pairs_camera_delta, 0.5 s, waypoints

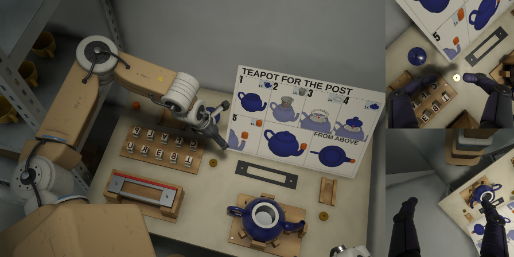R 246 326 756, 4 49 87, -56 -71 42, 126, tips 0 -74 146, 0 74 147. L 73 17 1153, 35 27 89, 54 72 -43, 46, tips 0 32 130, 0 -31 131. Base. Camera 1954, -4 -49 -87

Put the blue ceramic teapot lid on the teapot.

R: position x=+0 y=+0 z=+0 | L: position x=-9 y=-89 z=+125 rotation rx=+1.6 ry=-2.8 rz=-9.5 grip=-1 thumb thumb_x=+0 thumb_y=+0 thumb_z=+0 index index_x=+0 index_y=+0 index_z=+0 | base forward=+0 left=+0 turn_left=+0.0
